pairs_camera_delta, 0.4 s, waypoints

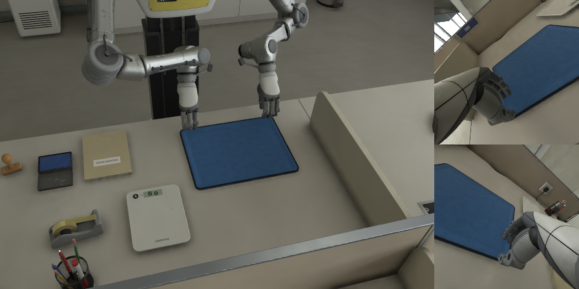R -90 -83 1525, -4 69 72, 8 72 -69, 34, tips 14 26 134, 25 76 136, 6 76 135, -11 77 131. L 175 -128 1580, -4 69 72, -26 -70 66, 35, tips 14 -25 134, 25 -76 135, 6 -76 135, -11 -77 131. Camera 1101, 4 -69 -72

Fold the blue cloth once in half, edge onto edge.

R: position x=-2 y=+26 z=+27 rotation rx=+0.1 ry=+0.0 rz=+0.0 grip=+1 thumb thumb_x=+0 thumb_y=+0 thumb_z=+0 index index_x=+0 index_y=+0 index_z=+0 middle middle_x=+0 middle_y=+0 middle_z=+1 | L: position x=-3 y=+26 z=+29 rotation rx=-0.1 ry=+0.0 rz=+0.0 grip=+1 thumb thumb_x=+0 thumb_y=+0 thumb_z=+0 index index_x=+0 index_y=+0 index_z=+0 middle middle_x=+0 middle_y=+0 middle_z=+0
